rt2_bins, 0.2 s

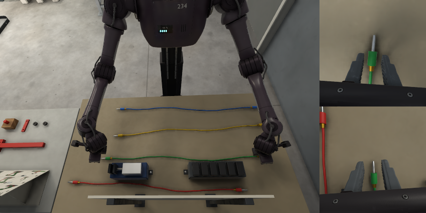R 576 -403 88, 1 -37 -93, -100 -4 0, 29. L 576 442 28, 0 37 -93, 100 1 0, 29. Base. Camera 789 -28 922, -50 -5 -86, 0 100 -6

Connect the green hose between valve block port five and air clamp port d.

0 128 128 128 128 128 128 187 128 128 120 128 128 128 187 128 128 128
